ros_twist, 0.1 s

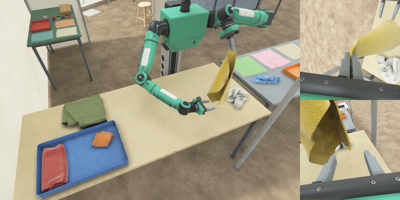R 675 -76 944, 2 98 -21, 100 -3 0, 60. L 597 32 1306, 66 1 -75, -75 -1 -66, 3. Base. Camera 1335 -742 1870, -66 23 -72, 34 94 -2

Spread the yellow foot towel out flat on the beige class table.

right_twist: {linear: {x: -0.008, y: 0.039, z: -0.020}, angular: {x: 0.01, y: 0.01, z: 0.09}}
right_gripper: {position: 0.060}
left_twist: {linear: {x: 0.000, y: 0.000, z: 0.000}, angular: {x: 0.00, y: 0.00, z: 0.00}}
left_gripper: {position: 0.000}
cmd_vel: {linear: {x: 0.000, y: 0.000}, angular: {z: 0.00}}
